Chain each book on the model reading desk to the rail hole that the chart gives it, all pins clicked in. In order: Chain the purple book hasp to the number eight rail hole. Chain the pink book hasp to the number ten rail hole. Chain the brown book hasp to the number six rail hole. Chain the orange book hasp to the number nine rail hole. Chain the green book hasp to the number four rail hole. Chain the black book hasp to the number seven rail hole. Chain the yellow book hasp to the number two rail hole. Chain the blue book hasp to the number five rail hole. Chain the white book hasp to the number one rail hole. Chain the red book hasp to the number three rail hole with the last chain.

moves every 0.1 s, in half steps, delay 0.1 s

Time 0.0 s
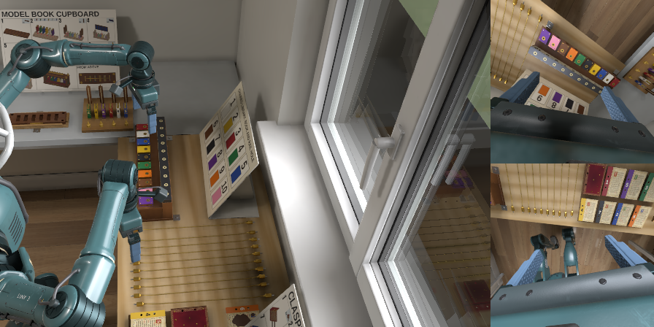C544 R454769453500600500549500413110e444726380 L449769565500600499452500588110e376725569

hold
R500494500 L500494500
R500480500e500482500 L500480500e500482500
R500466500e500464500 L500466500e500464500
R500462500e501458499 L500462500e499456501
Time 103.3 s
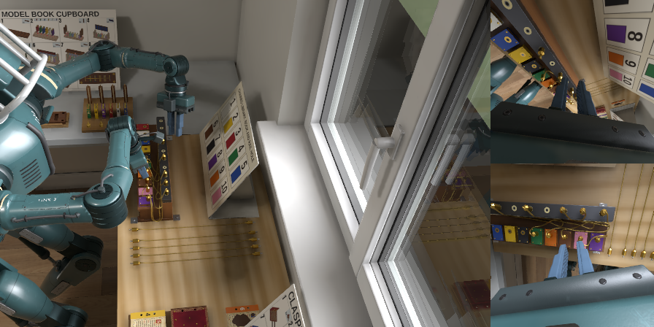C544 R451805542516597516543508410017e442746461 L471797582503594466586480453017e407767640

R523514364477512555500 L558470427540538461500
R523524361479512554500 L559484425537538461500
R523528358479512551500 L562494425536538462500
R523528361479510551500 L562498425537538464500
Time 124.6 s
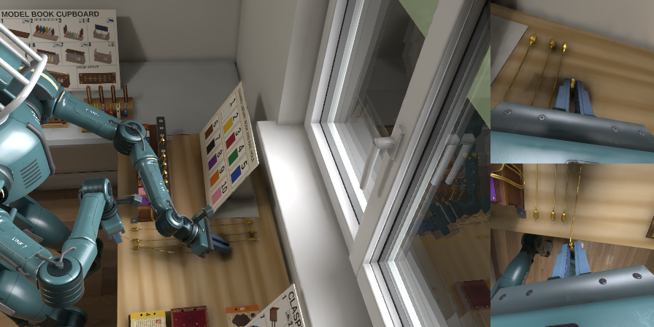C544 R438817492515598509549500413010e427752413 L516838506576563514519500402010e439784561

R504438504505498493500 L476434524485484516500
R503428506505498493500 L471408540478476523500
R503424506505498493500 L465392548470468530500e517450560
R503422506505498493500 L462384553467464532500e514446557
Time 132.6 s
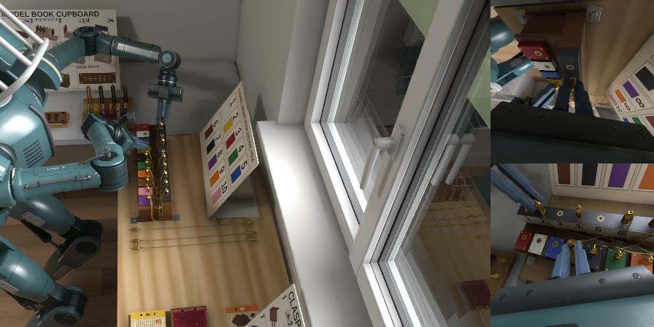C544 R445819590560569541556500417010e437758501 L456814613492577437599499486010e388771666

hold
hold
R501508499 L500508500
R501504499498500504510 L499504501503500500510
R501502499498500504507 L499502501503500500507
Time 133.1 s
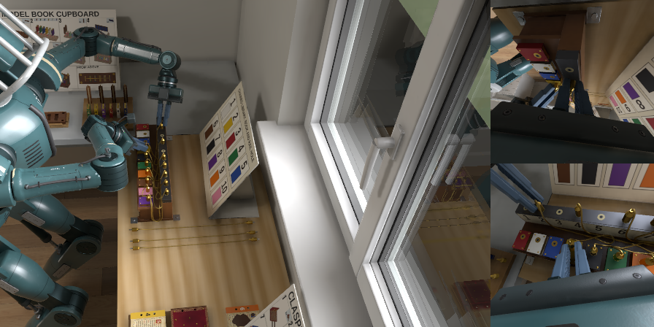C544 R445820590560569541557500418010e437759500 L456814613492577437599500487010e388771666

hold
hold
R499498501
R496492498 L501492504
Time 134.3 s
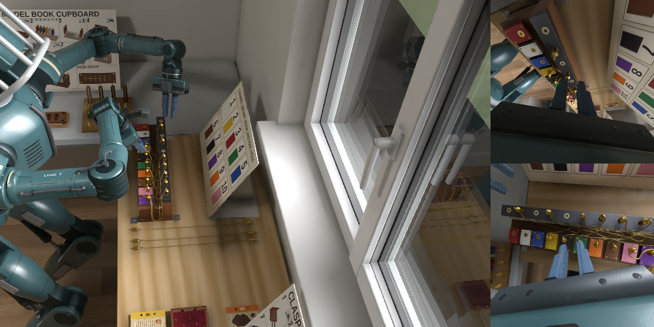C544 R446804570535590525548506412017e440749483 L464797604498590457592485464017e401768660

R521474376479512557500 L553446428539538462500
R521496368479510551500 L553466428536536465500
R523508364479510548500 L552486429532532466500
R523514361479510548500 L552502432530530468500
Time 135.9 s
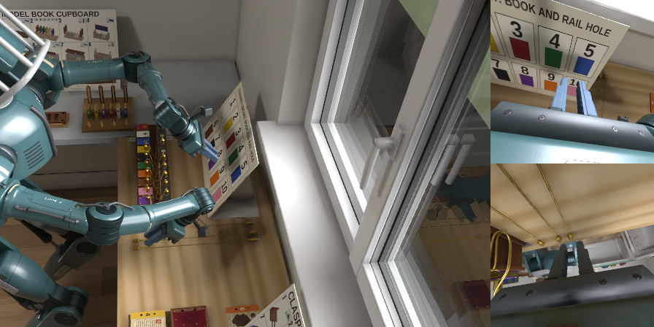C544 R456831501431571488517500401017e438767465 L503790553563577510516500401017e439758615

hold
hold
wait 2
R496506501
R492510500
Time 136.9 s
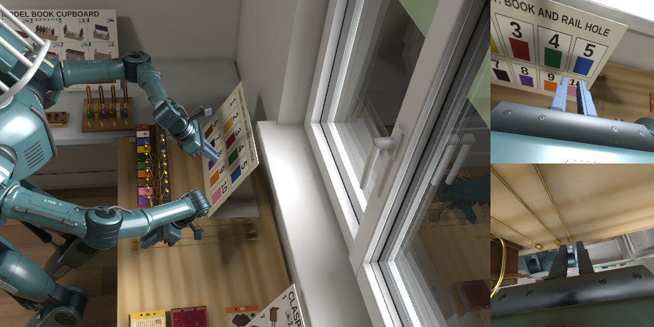C544 R453834501430571488517500401017e438768462 L503790553564576510516500401017e438758615

R480520499
R489514499
R494506500
R499502499500500500483
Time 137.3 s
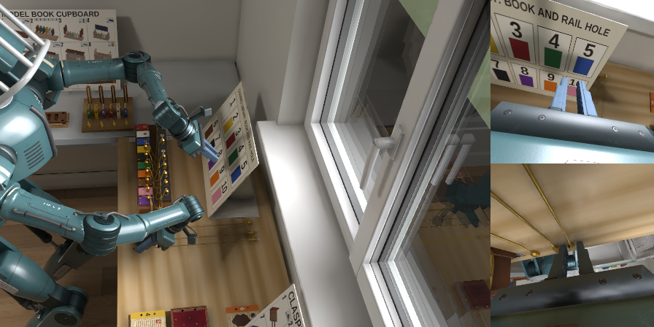C544 R449838500431571488517500401017e437770460 L503790553564576510516500401017e438758615

hold
hold
hold
R500498500
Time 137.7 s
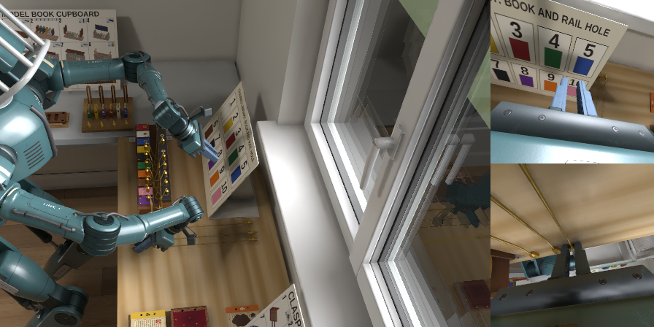C544 R449839500431571488517500401010e437770460 L503790553564576510516500401017e438758615

R499492501
R499486501502500496500
R494476500505494485500
R486470499510490472500 L500502497
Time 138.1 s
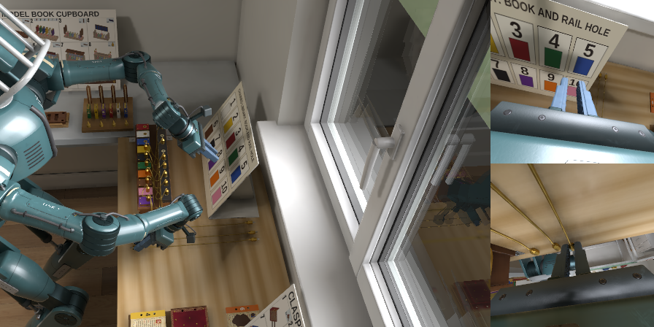C544 R449837500432573488517500402010e437769459 L503790553564576510516500401017e438758615

R477464502515486457500 L501508486
R472464501518482446500 L503518470
R472460501522478437500 L505532442500500497500
R470460503523478436500e453448424 L506544417
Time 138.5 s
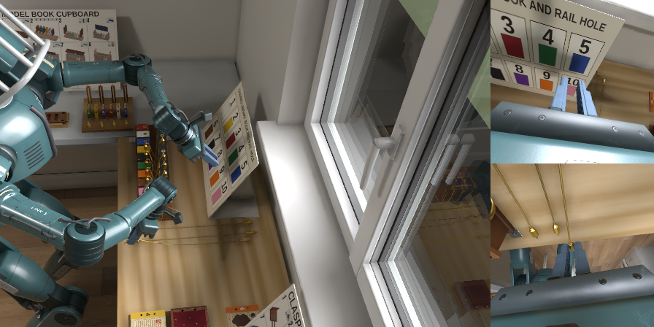C544 R444829501462592491530503405010e432759444 L504793549564576510516500401017e439759612

R470458505523478439500 L505554398499500496500
R471460507521478443500 L506556393500500494500
R476468506517482456500 L506562390500502494500
R484476503510490469500 L507560391500502494500
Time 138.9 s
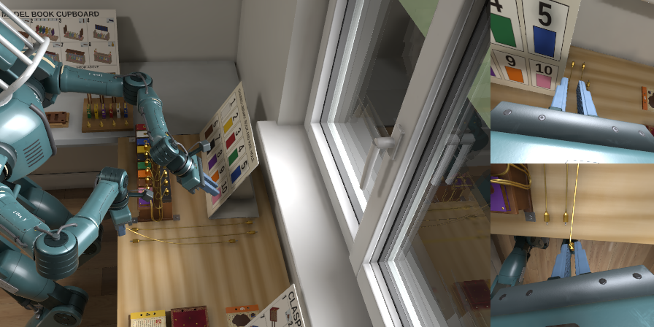C544 R438821502506600505546502411010e422750429 L505804528566574511516500401017e441763594

R494488503505496485500 L506564405500502494500
R499496501502498496500 L505570425500502492500
L505580461501502486500
L505588490502502482500
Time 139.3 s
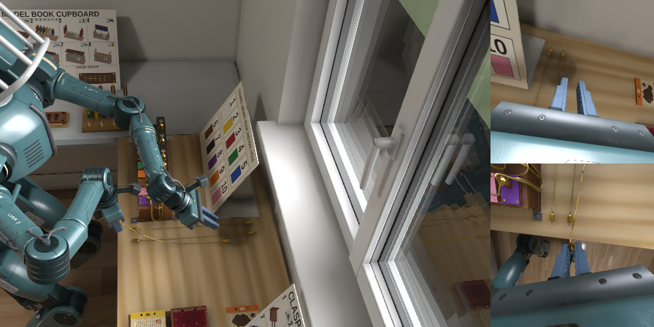C544 R437818502516598509549500413010e418749425 L507818510570571510515500401017e438770573

L504574507502502485500
L500550508501502489500
L500526506
hold
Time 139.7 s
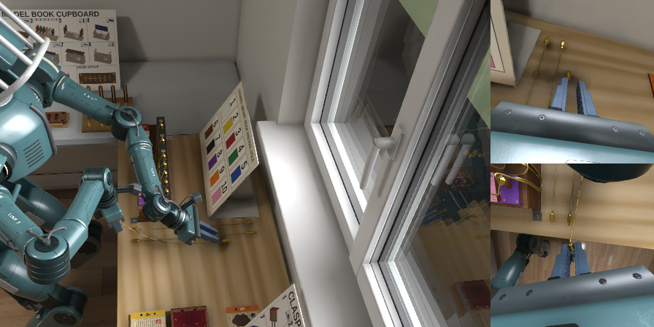C544 R437818502515598509549500413010e418749425 L507832511577563511514500401017e435778571

hold
hold
L504502502
L510506505
L518512508
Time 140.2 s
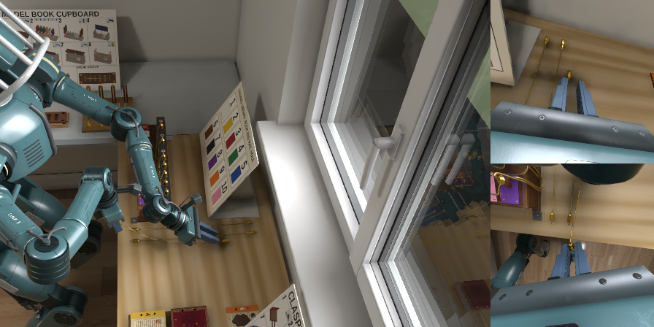C544 R437818502515598509549500413010e418749425 L508833511577563510514499401017e435779571

L525518510501498499500
L526522508
L524522506
L520516504
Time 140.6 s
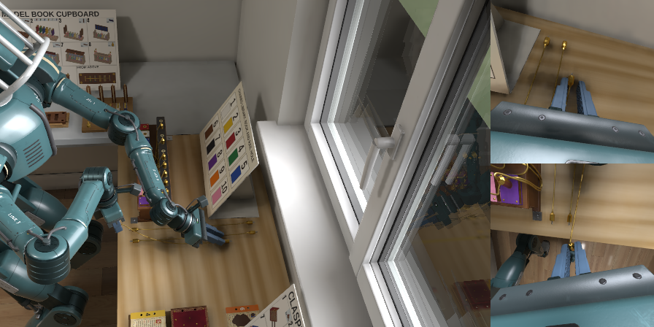C544 R437818502515598509549500413010e418749425 L513837513577563512515500401017e434781568

L513510502
L507506502
L503502500500500500483
hold
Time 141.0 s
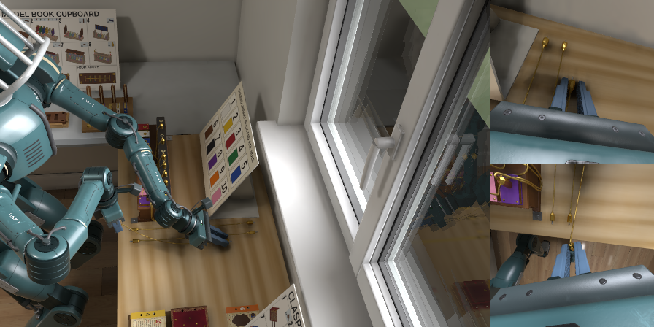C544 R437818502515598509549500413010e418749425 L515839513577563512515500401017e432782566

L499500499
hold
hold
R500490500 L497492500
R500476500500500497500 L493480501499498501500
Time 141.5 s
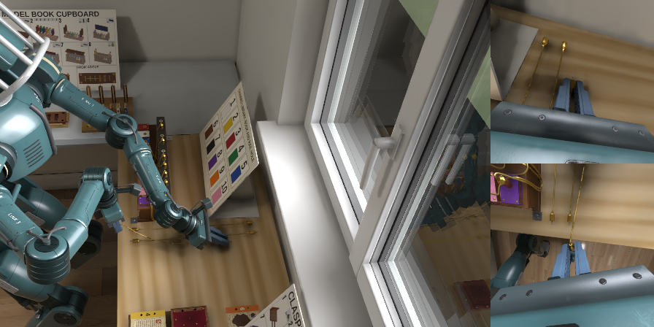C544 R437818502515598509549500413010e418749425 L515839513577563512515500401010e432782565

R501456501503498495500 L490454507493492507500
R503440503505498493500 L484428512486486515500
R505428503505498493500 L482402519479476522500
R503424503505496493500 L479384524472468528500
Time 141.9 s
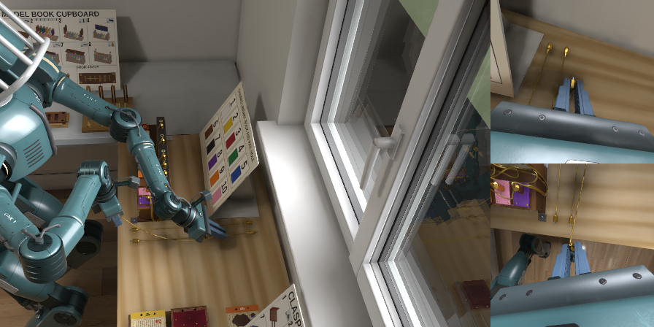C544 R437810503518598511550500413010e416746424 L513830514573567512520496402010e435778571

R503422503505496493500e481462493 L477374526470466532500e520432528
R503424503505498493500 L476372527468464534500e515430519
R507428505505498493500 L472374528468464534500e509434519
R511436506505498493500 L468384534468464534500
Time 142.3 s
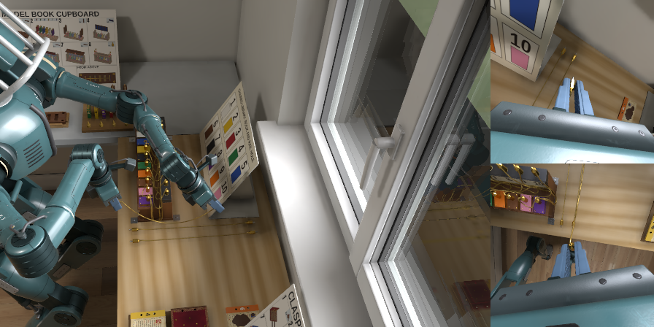C544 R438794503523596514551500414010e412738422 L508805519554583511545482412010e440765576

R519454512503498492500 L456410550467464532500
R529472520505498493500 L441440569469464531500
R536488525505496493500 L424470589470466532500e506520608
R538494525506496492500 L415488600470468532500e496514636
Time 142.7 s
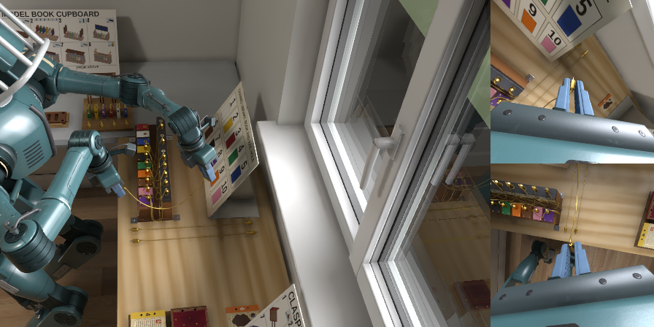C544 R442783506528594518553500415010e412735423 L499785529533595501570476432010e441758587

R538496525505498490500 L409494606470468532500e482494653
R538496525505498490500 L407496605470466532500e465488655
R538496525505498493500 L408498604471466534500e450508645
R540496523505498493500 L410496603470468535500e439524630
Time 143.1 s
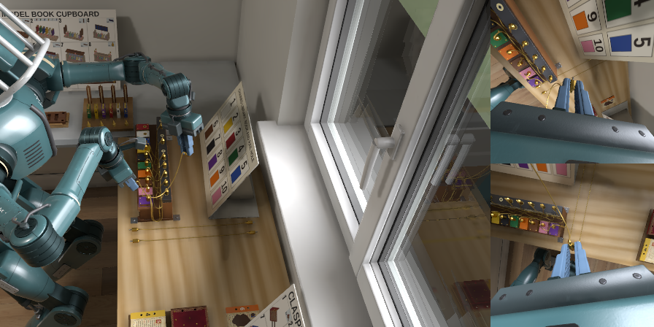C544 R450782511533592522555500416010e415735426 L480783550514598485588481456010e438758617

R537496523505498493500 L412496600470470532500
R533496522505498493500 L419494592473472530500
R526496517505498493500 L438496569480478523500
R519498510 L461496546488484516500
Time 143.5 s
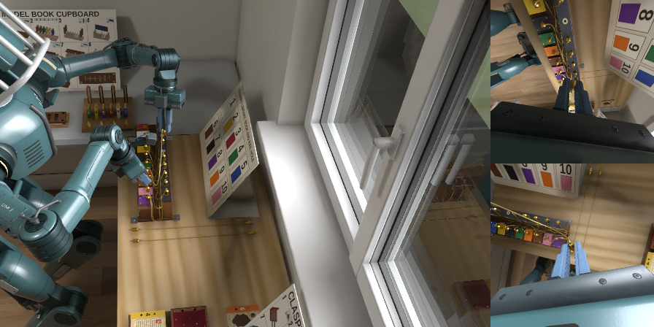C544 R458781516537590525556500417010e419736430 L462781570499594466598494479010e423764642

L482498522494492508500
L494500508
hold
hold
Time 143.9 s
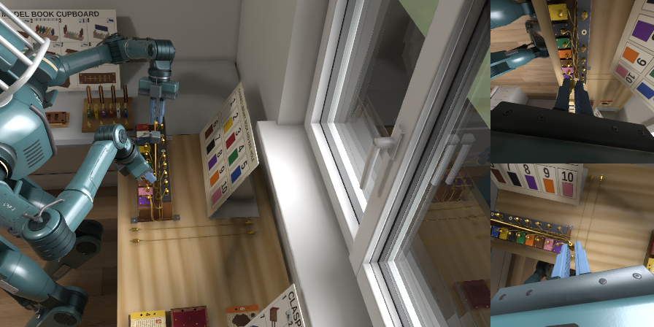C544 R460781517538589526556500417010e420736431 L457781576495591460599500487010e417765649

hold
hold
hold
hold
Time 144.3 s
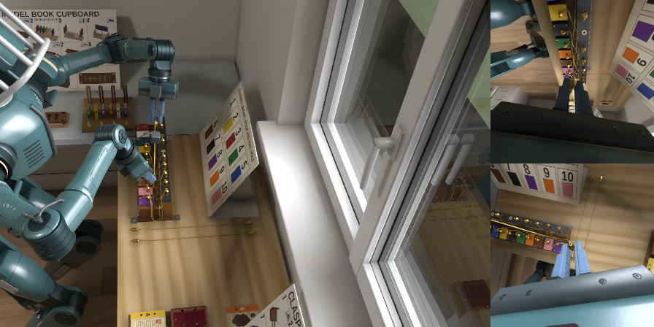C544 R460781517538589526556500417010e420736430 L457781577495591460599500487010e417766649

hold
hold
hold
hold
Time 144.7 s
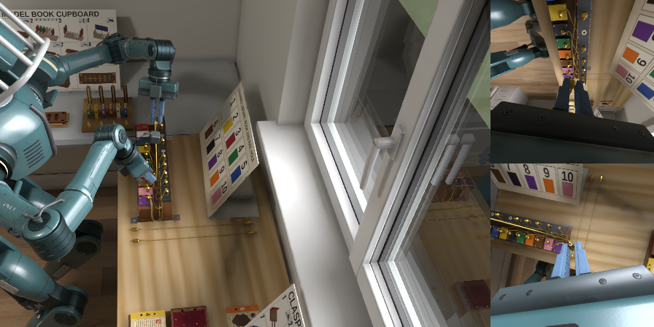C544 R460781517538589526556500417010e420736430 L457781577495591460599500487010e417766649

hold
hold
hold
R500512508500500497500 L501516504493504501500
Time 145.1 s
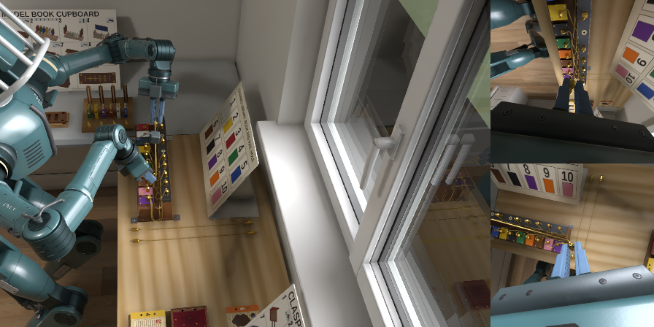C544 R460781517538589526556500417010e420736430 L457781577495591460599500487010e417766649

R499530517502500496500 L501534510484506503500
R498556528503500495500 L503560519474512507500
R498574540506500492500 L504574523468514507500
R493576560508500490500 L506570522473512506500
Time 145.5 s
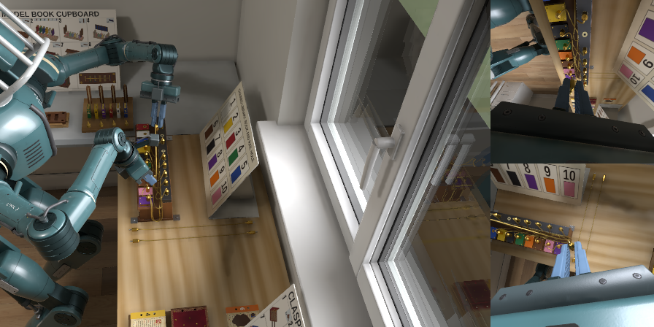C544 R460787520541587527556500417010e422738432 L457788578490587451598501482010e413770652

R487562579508500490500e545522562 L506550519480508505500
R480540601506500489500 L504528513489506502500
R478524619508500488500 L502514509
R476514629508500488500 L503506506
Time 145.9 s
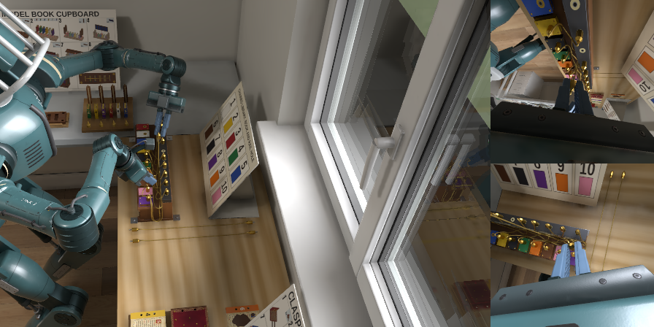C544 R457800536547583531556500417010e431744445 L458799582484577439597501475010e407777655

R475512630509500489500 L503506506
R473510632511500488500 L503506506
R473510632511500488500 L503506506
R473512629508500488500 L504506504
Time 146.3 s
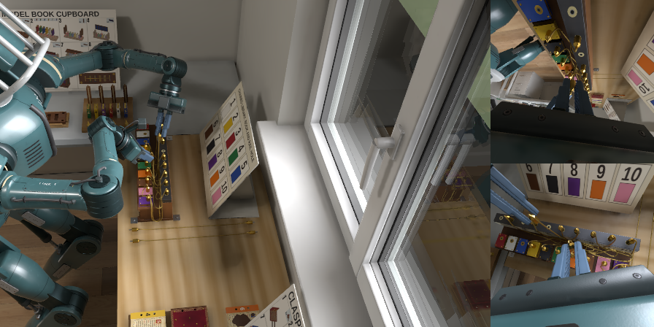C544 R452803564553576536556500417010e439748473 L458800584484577439597500475010e406777655

R475516622506500489500 L504508504
R477524606505500493500 L503514503
R481530587503500497500 L504522502
R484532560 L507528502
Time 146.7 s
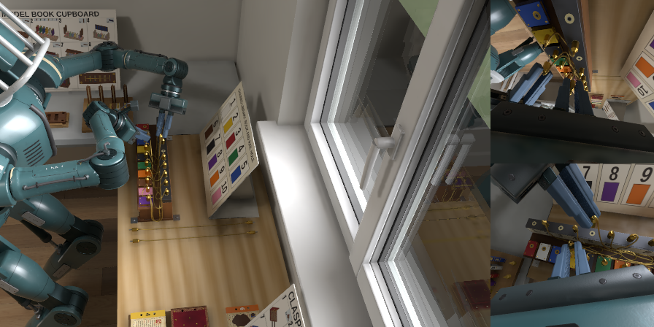C544 R447807590559571540556500417010e437752499 L459802585484577439597500475010e406778655

R487534536 L507532502e496504501
R493526517 L504526502
R495516507 L503516500
L503510500
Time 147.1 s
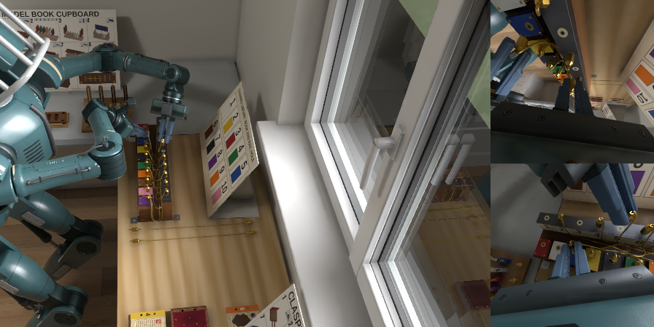C544 R444814599559570540556500417010e434757508 L460808585484577439597500475010e405779655

L500504500
R501500499 L500500500
hold
hold
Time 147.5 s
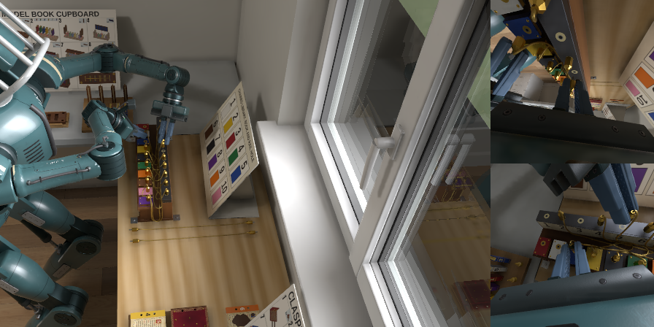C544 R444814599559570540556500417010e434757509 L460810585484577439597500475010e405780655

hold
R500508500 L500506500
R501516499 L500514500
R500518500 L500516500
R500514500 L500512500
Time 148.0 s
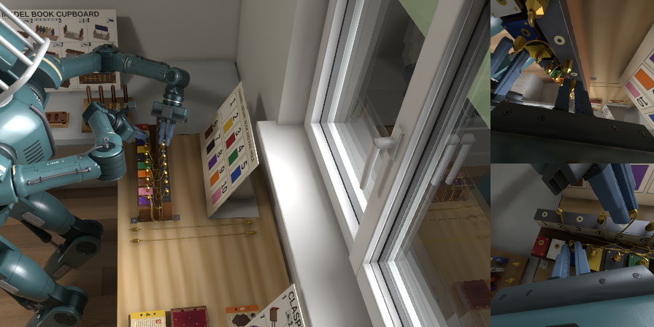C544 R444817599559570540556500417010e434758509 L460811585484577439597500475010e405780655

R499514499 L500512500
R500516500 L500516500
R500520500500500500500 L500520500
R500524500 L500522500
